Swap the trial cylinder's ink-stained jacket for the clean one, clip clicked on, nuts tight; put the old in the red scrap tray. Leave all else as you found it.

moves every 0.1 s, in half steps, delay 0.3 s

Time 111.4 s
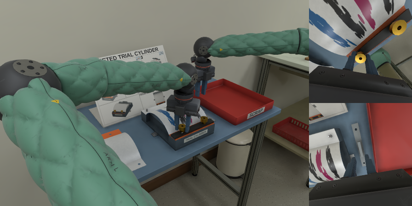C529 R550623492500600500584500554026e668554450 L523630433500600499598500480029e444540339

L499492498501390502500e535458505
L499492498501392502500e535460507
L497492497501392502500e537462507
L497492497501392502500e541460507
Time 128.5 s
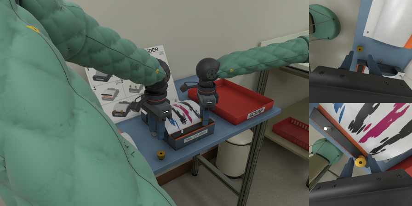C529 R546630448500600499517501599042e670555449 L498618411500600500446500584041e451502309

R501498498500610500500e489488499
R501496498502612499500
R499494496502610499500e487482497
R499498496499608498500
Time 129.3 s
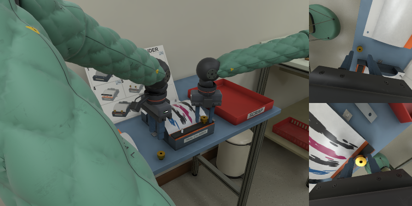C529 R546630448500600499598500479042e669547447 L498618411500600500446500584041e451502309

R501496498500602500474
R499494498500560500500
R499496498500510500500
R499498498500454500500
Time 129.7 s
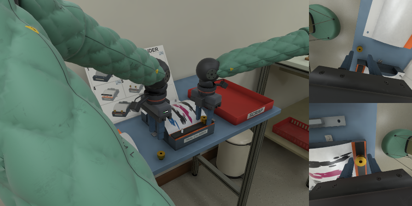C529 R546631448500600500551500414042e668543446 L498618411500600500446500584041e451502310

R499498498500410500500e492520510
R499498498500390500500
R499498498500386500500e492522510
R500498500501388502500
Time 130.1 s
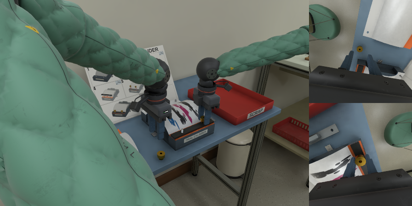C529 R546630448500600500555500416029e668544446 L498618411500600500446500584041e451502310

R498498501501386502500e494522510
R498498501501388502500
R498498499501386502500e494522510
R498498499501384502500
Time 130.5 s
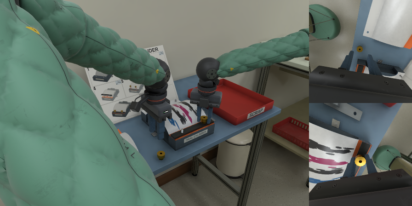C529 R546630448500600500598500483029e669548447 L498618411500600500446500584041e451502309

R498498499501388502500e496522509
R496498499499386502500
R496498499499386502500e496518507
R496498499499386502500
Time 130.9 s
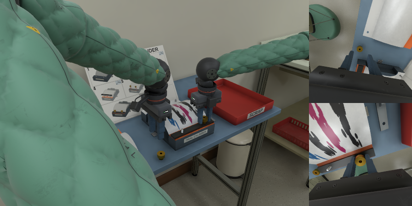C529 R546630448501600500580499560029e670552449 L498618411500600500446500584041e451502310

R498498499499388502500e496522507
R498498499499386502500
R497498497499386502500e496520507
R497498497499386502500
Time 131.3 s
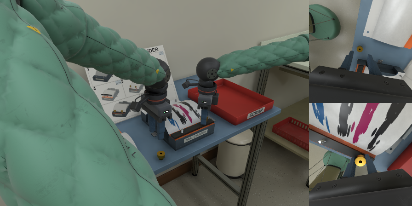C529 R546630448501600500510500599029e670555449 L498618411500600500446500584041e451502309

R497498497499390502500e493514506
R497498497499386502500
R497498497500386500500
R497498497500388500500e494518508
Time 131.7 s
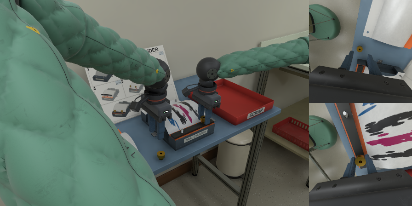C529 R546630448500600500434500575029e671558450 L498618411500600500446500584041e451502309

R497498497499388502500
R497498497499386502500e495514505
R497498497499386502500
R497498497499386502500e493516506
